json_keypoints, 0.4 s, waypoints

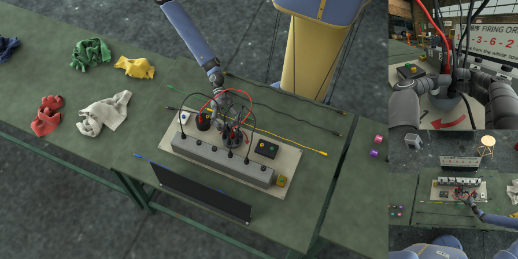R 707 -127 957, 75 64 -14, 66 -75 5, 5, tips 0 -14 157, 15 12 159, -15 14 159. Base. Camera 1469 321 2623, -36 -31 -88, -51 86 -9
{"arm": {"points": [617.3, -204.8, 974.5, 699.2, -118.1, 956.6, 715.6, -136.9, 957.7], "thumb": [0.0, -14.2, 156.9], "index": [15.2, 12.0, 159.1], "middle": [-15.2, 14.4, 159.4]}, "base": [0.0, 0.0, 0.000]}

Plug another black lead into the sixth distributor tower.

{"arm": {"points": [618.6, -205.9, 974.8, 702.1, -120.9, 957.2, 715.2, -136.0, 958.1], "thumb": [0.0, 2.2, 147.2], "index": [15.2, -2.1, 151.1], "middle": [-15.2, 0.3, 151.5]}}
